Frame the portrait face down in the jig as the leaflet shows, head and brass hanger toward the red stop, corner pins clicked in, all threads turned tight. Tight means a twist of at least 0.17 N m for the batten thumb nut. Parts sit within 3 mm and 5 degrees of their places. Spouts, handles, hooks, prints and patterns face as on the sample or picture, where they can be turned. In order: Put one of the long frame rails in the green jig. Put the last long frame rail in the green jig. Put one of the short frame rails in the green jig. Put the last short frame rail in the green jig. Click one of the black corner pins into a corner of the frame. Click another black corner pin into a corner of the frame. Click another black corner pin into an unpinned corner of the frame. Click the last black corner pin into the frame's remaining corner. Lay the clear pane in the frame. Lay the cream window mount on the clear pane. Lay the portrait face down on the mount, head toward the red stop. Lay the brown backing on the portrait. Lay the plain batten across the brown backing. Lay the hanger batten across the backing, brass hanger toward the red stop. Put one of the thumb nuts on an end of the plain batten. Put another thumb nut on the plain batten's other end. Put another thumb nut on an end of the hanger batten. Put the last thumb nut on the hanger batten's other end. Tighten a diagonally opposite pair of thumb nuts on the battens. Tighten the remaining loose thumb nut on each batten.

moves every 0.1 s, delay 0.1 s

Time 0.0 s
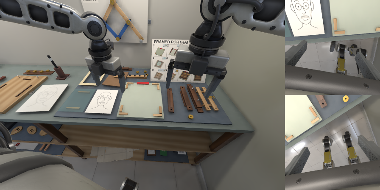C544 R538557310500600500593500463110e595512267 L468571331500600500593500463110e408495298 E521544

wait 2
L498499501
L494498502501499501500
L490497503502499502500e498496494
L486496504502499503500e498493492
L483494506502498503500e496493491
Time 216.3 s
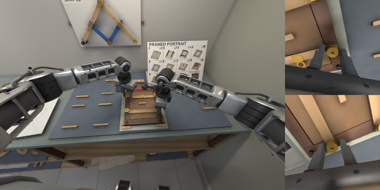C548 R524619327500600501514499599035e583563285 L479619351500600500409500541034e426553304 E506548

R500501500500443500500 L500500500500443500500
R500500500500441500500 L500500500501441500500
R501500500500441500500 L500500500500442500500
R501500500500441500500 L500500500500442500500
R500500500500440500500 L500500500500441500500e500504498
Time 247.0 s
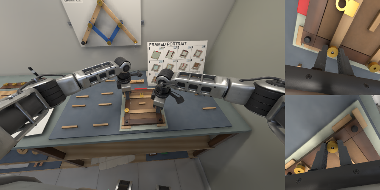C548 R524619327500600500462500407024e584551289 L479620351500600500512500401023e427559302 E506548

L500500500500560500500e498491503
L501499499500560500500
L500499499500557500500
L500500500500540500500
L500500499500523500500
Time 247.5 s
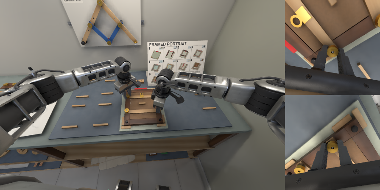C548 R524619327500600500462500407024e584551289 L479620351500600500423500436024e426556303 E506548

L500500499500514500500
L500500499500513500500
L500500499500512500500
L500500499500512500500
L499500500499519500500
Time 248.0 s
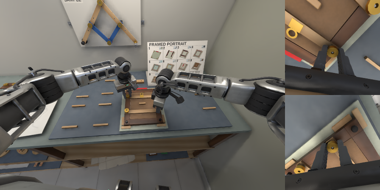C548 R524619327500600500462500407024e584551289 L479620351500600500411500455023e426555303 E506548

L499500500500526500500
L499500500500529500500
L499500500500527500500
L500500500500518500500
hold
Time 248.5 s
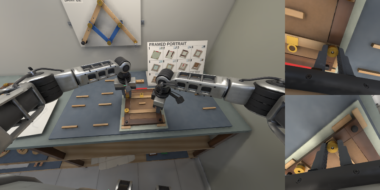C548 R524619327500600500462500407024e584551289 L479620351500600500400500494022e426554303 E506548

hold
R500500500500500500513 L499500499500504500513
hold
hold
R500500500
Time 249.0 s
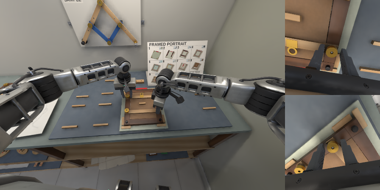C548 R525619327500600500462500407037e584551289 L479620350500600500400500499035e426554303 E506548

hold
hold
R500500500500500501464
R499500500500501501500
R499500500500506500500
R499500500500513500500e499498501
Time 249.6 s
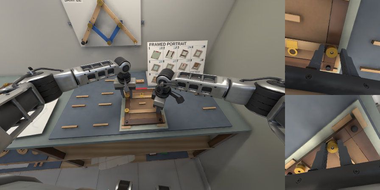C548 R524619327499600500461499408024e585551289 L479620350500600500400500500035e425554303 E506548

R501500500500517500500
R501500500500517500500
R501500500500511500500
hold
hold
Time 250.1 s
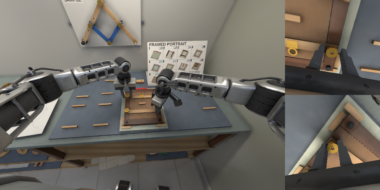C548 R524619327499600500442499418023e585551289 L479620351500600500400500500035e426554303 E506548

R500500501500501500513
hold
hold
hold
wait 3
R500496500500494500500 L500498500500493500503
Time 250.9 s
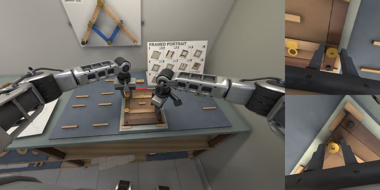C548 R524619327499600500441499419036e585551289 L479620350500600500400500500035e426554303 E506548

R500492500500486500500 L500495500500484500500
R501488502500475500500 L500492500500472500500e499496501
R503486505500465500500 L500490499500461500500e498496501
R507489515500457500500 L498489497500452500500e496498500
R510494526500451499500 L497490494500446500500
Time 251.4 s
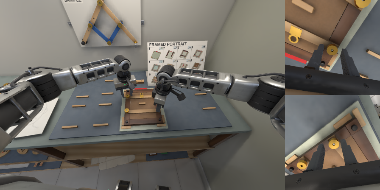C548 R525615328499600500472500404036e585548290 L479617350500600500407501462038e425553303 E506548

R508498531500448499500 L495493489500443500500
R504499532500447500500 L493498485499443500500
R498499532500447500500 L493500483499443500500
R492499531500446500500 L494500482500443500500
R488501528500446500500 L496499482500443500500e489507492
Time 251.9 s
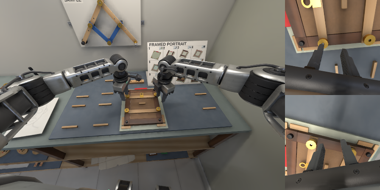C548 R528613343500600499560499420036e577545294 L476614344500600500484500401038e419556300 E506548

R487504523500448500500 L497499483500443500500e491506493
R491509515500453500500 L500500483500443500500
R496513506500460500500 L502500483500443500500
R500512501501470500500 L504499483499443500500
R501508500501480500500 L506499483499443500500
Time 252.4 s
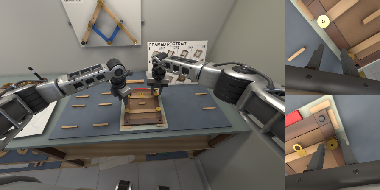C548 R523616353501600499600499496036e563546296 L476613335500600501577501436038e415561296 E506548

R500504500500490500500 L508500483500443500500
L509500483500443500500
L508501485500443500500e505513494
L507503488500443500500e506513494
L505506493500443500500e507515493
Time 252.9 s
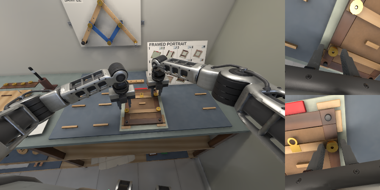C548 R523619353501600499599499514036e562547296 L479613326499600500594501534038e417568292 E506548

L503509496500443500500e507516491
L501510498500448500500
L500509499500455500500
L500508500500466500500
L500505500500477500500
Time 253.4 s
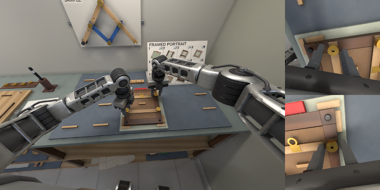C548 R523619353501600499599499514036e562547296 L481617324499600500525501597038e420577288 E506548

L500502500500489500500
hold
hold
R500500500500500500464 L500500501501500500461
L501500502501504500500
